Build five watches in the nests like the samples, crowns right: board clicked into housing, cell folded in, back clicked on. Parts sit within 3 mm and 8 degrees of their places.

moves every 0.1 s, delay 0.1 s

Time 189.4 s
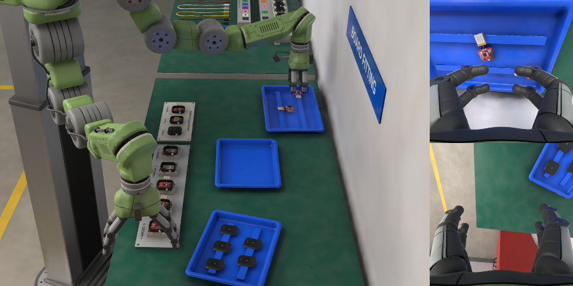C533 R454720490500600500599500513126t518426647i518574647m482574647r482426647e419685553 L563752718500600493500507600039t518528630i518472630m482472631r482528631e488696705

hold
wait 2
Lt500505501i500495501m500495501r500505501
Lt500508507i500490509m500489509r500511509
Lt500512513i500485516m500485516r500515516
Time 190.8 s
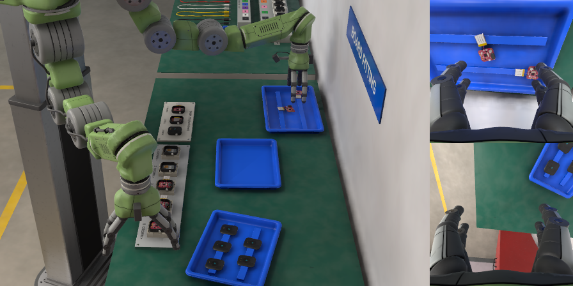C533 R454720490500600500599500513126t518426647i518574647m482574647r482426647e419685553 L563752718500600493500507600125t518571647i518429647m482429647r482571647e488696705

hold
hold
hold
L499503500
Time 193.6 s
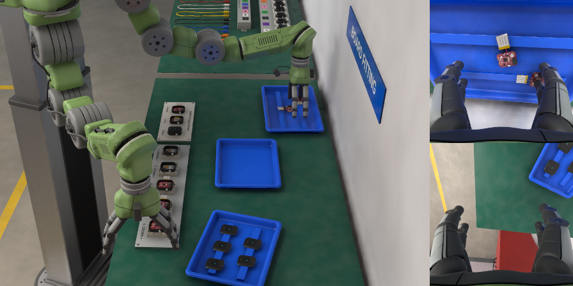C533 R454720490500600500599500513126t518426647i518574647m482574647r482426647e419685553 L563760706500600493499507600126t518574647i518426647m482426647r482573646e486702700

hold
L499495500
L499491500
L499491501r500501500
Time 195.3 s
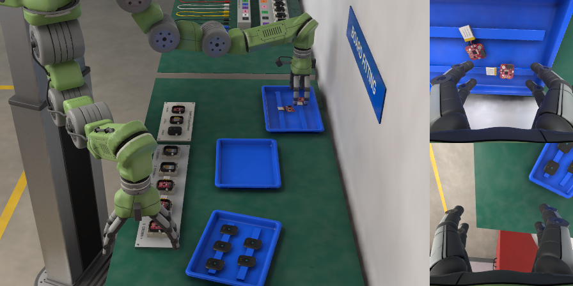C533 R454720490500600500599500513126t518426647i518574647m482574647r482426647e419685553 L566757722500600498500502600096t518558646i518445646m482446646r482555646e491697706

L499499505t500492500i500512494m500512494r500488494
L499499502t500492500i500513488m500512488r500487488
Lt500492499i500513486m500512487r500487486
Lt500491495i500511490m500511490r500489490
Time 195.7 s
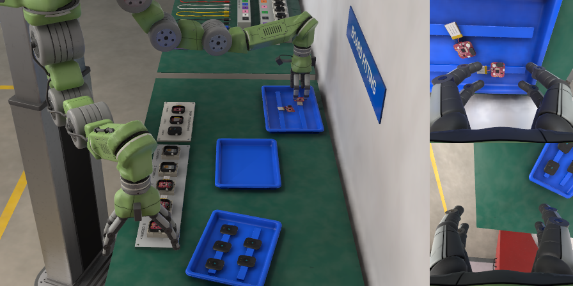C533 R454720490500600500599500513126t518426647i518574647m482574647r482426647e419685553 L567757726500600500500500600071t518549647i518462641m482462640r482538641e491697707

Lt500491491i500508495m500508495r500492495
Lt500490488i500502499m500502499r500498499
Lt500489489i500503500m500503500r500497500
Lt500490493i500502500m500502500r500498500
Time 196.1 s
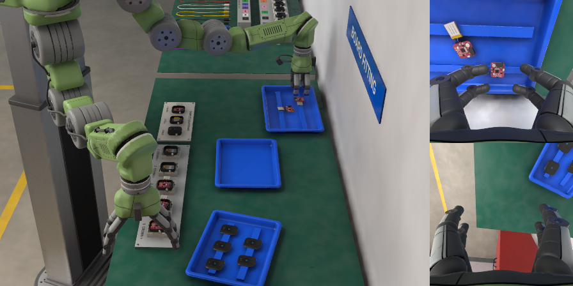C533 R454720490500600500599500513126t518426647i518574647m482574647r482426647e419685553 L567758726500600500500500600047t518536638i518473631m482473631r482527631e491697707

Lt500494498
Lt500502502i500505498m500505498r500495498
Lt500498500i500500499m500501500r500499500
Lt500498498i500499500
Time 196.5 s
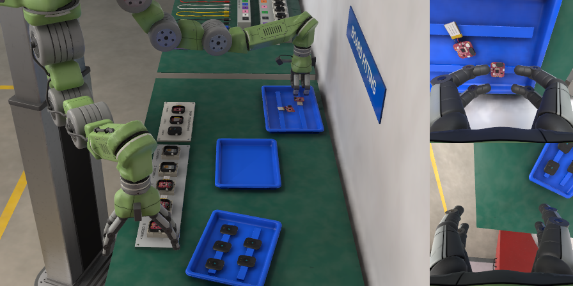C533 R454720490500600500599500513126t518426647i518574647m482574647r482426647e419685553 L567758726500600500500500600036t518528632i518475631m482475631r482525631e491697707

L499500499i500498501m500498501r500502501
L499505497500501500500
L499510495500502500500m500499500r500501500
L500513495
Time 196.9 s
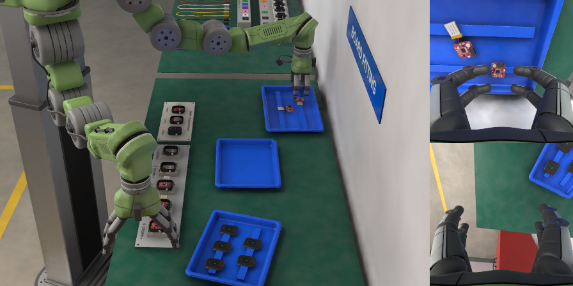C533 R454720490500600500599500513126t518426647i518574647m482574647r482426647e419685553 L567759725500600500500500600035t518526630i518475631m482475631r482525631e491697707

L500513497
L499511499
L499507500
L499503500499500500500
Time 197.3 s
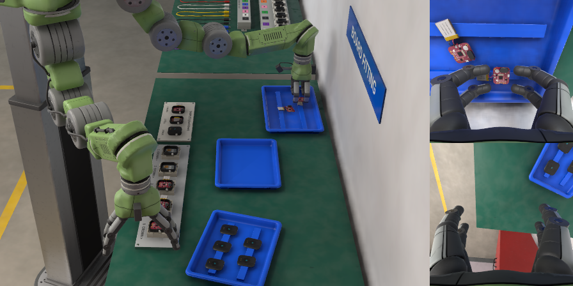C533 R454720490500600500599500513126t518426647i518574647m482574647r482426647e419685553 L567764724500600500501500600035t518526630i518474631m482475631r482525631e491699706

hold
hold
L498500500t500499500i500501500m500501500r500499500
Lt500495500i500505500m500505500r500495500
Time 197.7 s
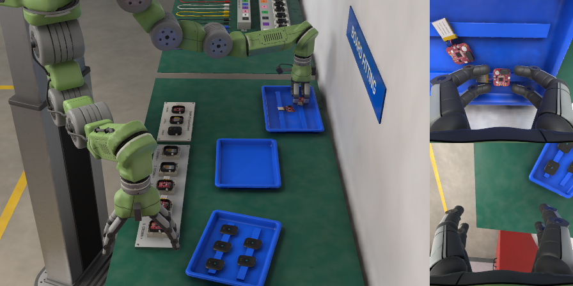C533 R454720490500600500599500513126t518426647i518574647m482574647r482426647e419685553 L567765724500600499501501600035t518526630i518474631m482475631r482525631e492699707

hold
Lt500496500i500505500m500505500r500495500
Li500505500m500505500r500495500
Lt500498500i500505500m500501500r500499500
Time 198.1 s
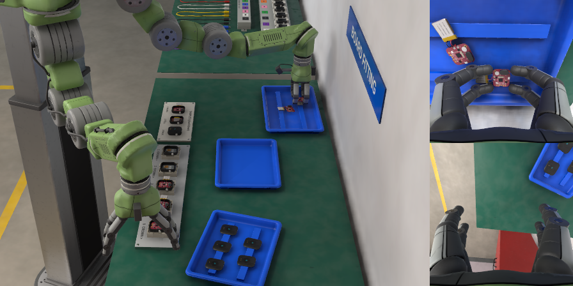C533 R454720490500600500599500513126t518426647i518574647m482574647r482426647e419685553 L567765724500600499501501600025t518521630i518480631m482479631r482521631e491699706

Lt500501499i500503498m500503498r500497498
Lt500499499i500505497m500506497r500494497
Li500504497
L499496500m500504498r500495498
L499489500t500498499m500505498r500494498
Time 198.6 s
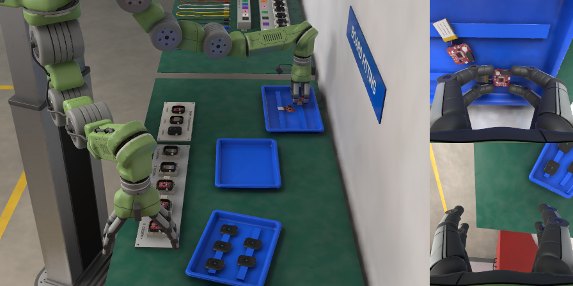C533 R454720490500600500599500513126t518426647i518574647m482574647r482426647e419685553 L567765724500600500501500600023t518521630i518482630m482480630r482520630e491699706

L499479500t500497498i500504498m500506497r500493497
L499471500500501500500i500505498m500507497
L495471495500505500500t500496498i500506498r500492496
L488478488500510500500
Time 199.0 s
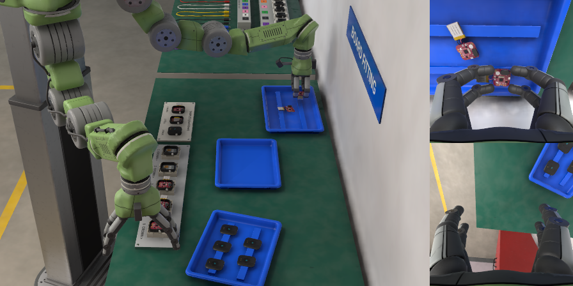C533 R454720490500600500599500513126t518426647i518574647m482574647r482426647e419685553 L567757724500600500502500600023t518521630i518482630m482481630r482520630e491697706

L480487479500516500500
L472494471500524501500
L467498464500530501500
L464499460500532501500
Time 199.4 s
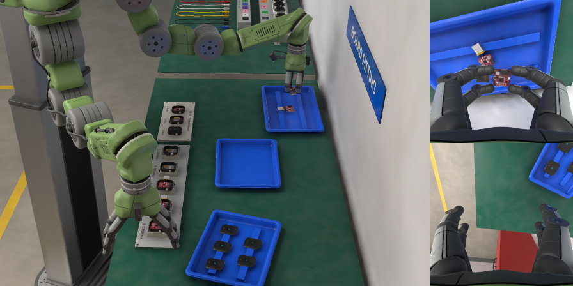C533 R454720490500600500599500513126t518426647i518574647m482574647r482426647e419685553 L559751715500600500526500597023t518521630i518481630m482480630r482520630e483700701

L462500458500534501500
L461500458500534501500
L461500458500534501500
L462499459499534501500
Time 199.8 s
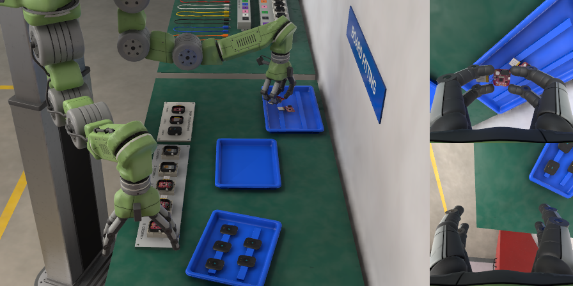C533 R454720490500600500599500513126t518426647i518574647m482574647r482426647e419685553 L543751696501600500569499572023t518521630i518481630m482480630r482520630e467704693

L462499459499534501500
L461500459500534501500
L461500459500534501500
L460500460499534501500
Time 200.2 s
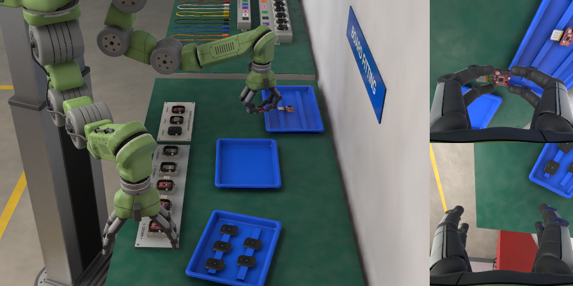C533 R454720490500600500599500513126t518426647i518574647m482574647r482426647e419685553 L527750678501600501596499529023t518521630i518481630m482480630r482520630e452705688

L458500461499533501500e474505499
L457500463500532501500e476507501
L457500464500532501500e477506503
Re501499500 L456499465499532501500e480505505
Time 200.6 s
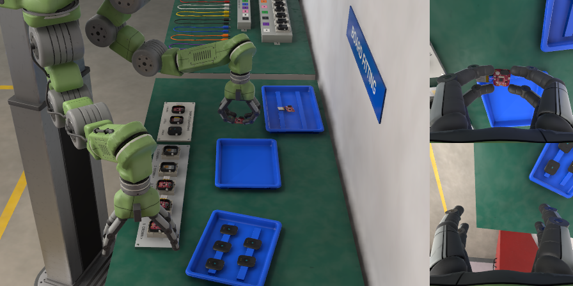C533 R454720490500600500599500513126t518426647i518574647m482574647r482426647e419685553 L509750660501600501598500480023t518521630i518481630m482480630r482520630e439706688

L455500465499531501500
L455500465499531501500
L455500466499531501500
L455500466500531501500
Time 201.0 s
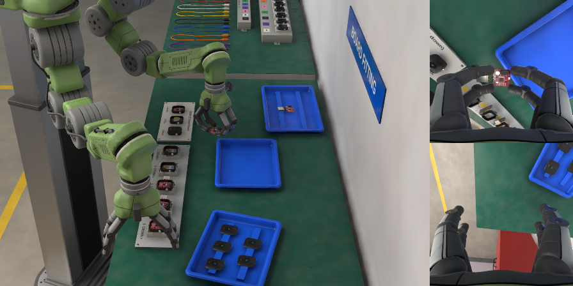C533 R454720490500600500599500513126t518426647i518574647m482574647r482426647e419685553 L490749644501600500578500437023t518521630i518481630m482480630r482520630e431707690

L455500466500531501500
L455500465499531501500
L457499467499530501500
L461499469499528501500
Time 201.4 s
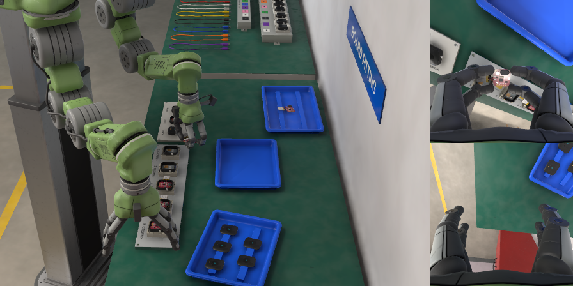C533 R454720490500600500599500513126t518426647i518574647m482574647r482426647e419685553 L471749629501600501541500409023t518521630i518481630m482480630r482520630e430706691

L466500474499523501500
L472500480499519501500
L480500486499514501500
L488500491499508501500
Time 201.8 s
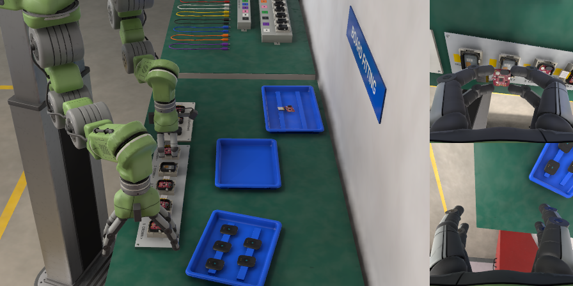C533 R454720490500600500599500513126t518426647i518574647m482574647r482426647e419685553 L457749617501600501506501400023t518521630i518481630m482480630r482520630e431705687

L494500496499504500500
hold
L499499501
L499499501500500501500
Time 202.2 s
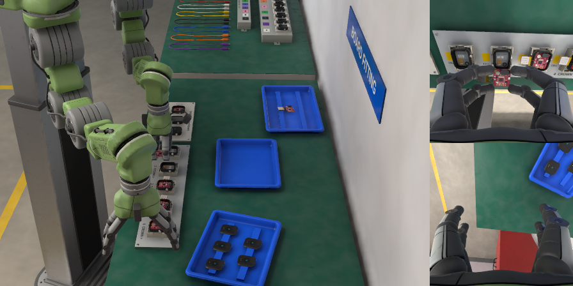C533 R454720490500600500599500513126t518426647i518574647m482574647r482426647e419685553 L454749614501600500498500400023t518521630i518481630m482480630r482520630e431705686

hold
hold
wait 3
L500500502
hold
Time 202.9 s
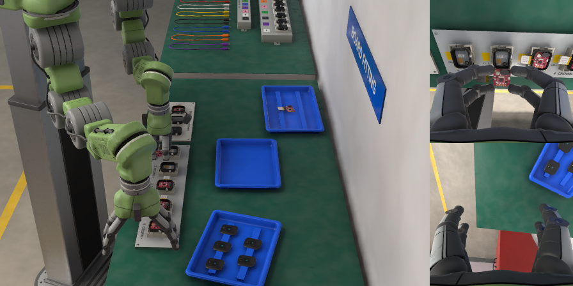C533 R454720490500600500599500513126t518426647i518574647m482574647r482426647e419685553 L453749614500600500498500400023t518521630i518481630m482480630r482520630e431705686

hold
L500500502
L503504501
L506509501500499499500
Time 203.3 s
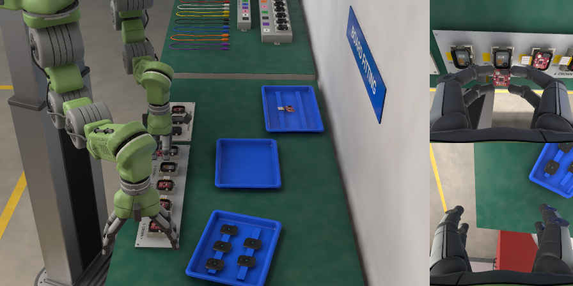C533 R454720490500600500599500513126t518426647i518574647m482574647r482426647e419685553 L454749614500600500498500400023t518521630i518481630m482480630r482520630e431705686

L508512501500497499500
L509514501500497500500
L506514501
L503512501
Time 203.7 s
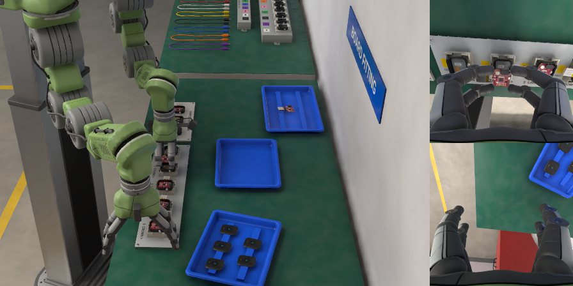C533 R454720490500600500599500513126t518426647i518574647m482574647r482426647e419685553 L457755614500600500501500400023t518521630i518481630m482480630r482520630e432708685

L501509501
L500506501
hold
hold
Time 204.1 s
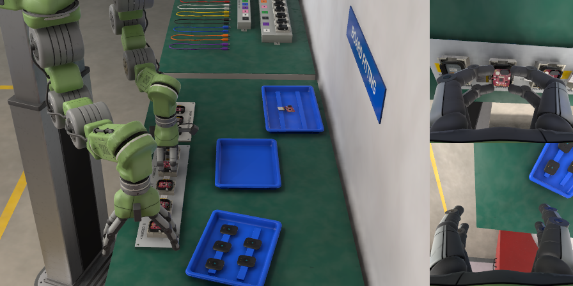C533 R454720490500600500599500513126t518426647i518574647m482574647r482426647e419685553 L458759614500600500501500400023t518521630i518481630m482480630r482520630e432710685

hold
Lt500498499i500503499m500504499r500496499
Lt500501500i500501500m500501500r500499500
Li500499500m500499500r500501500
Lt500502500i500498500m500498500r500502500
Lt500503500i500497500m500497500r500503500
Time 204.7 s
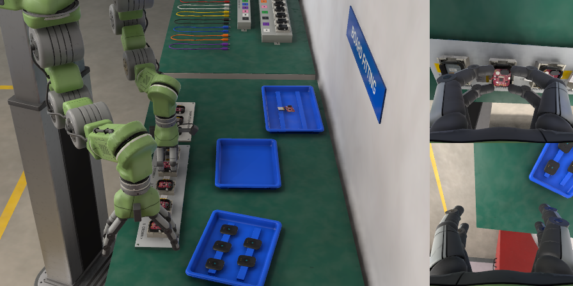C533 R454720490500600500599500513126t518426647i518574647m482574647r482426647e419685553 L458759614500600500501500400024t518522630i518481630m482480631r482520631e432710685

Lt500506500i500492500m500493500r500507500
Li500492500m500493500
Lr500505500
Lt500501501
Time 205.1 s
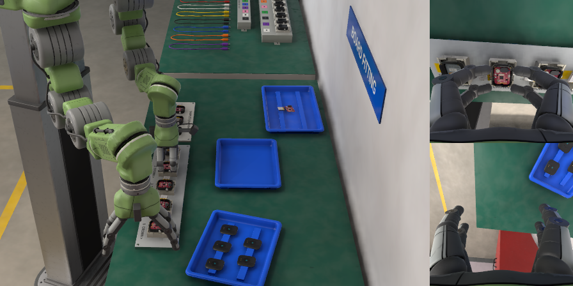C533 R454720490500600500599500513126t518426647i518574647m482574647r482426647e419685553 L458759614500600500501500400036t518527630i518475630m482475631r482526631e432710685

hold
hold
hold
L500496502
L500490502500499500500
